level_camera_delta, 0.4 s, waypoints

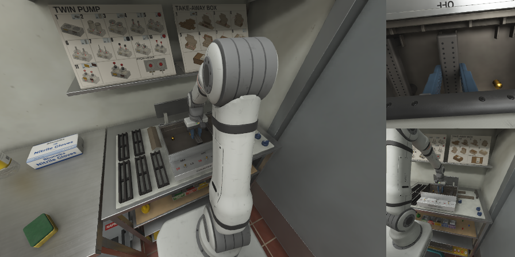R 15 532 514, 0 100 -1, -92 0 -39, 30. Base. Camera 1542, 0 68 73, 100 0 0

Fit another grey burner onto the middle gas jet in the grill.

R500508499500500500470 B500500500
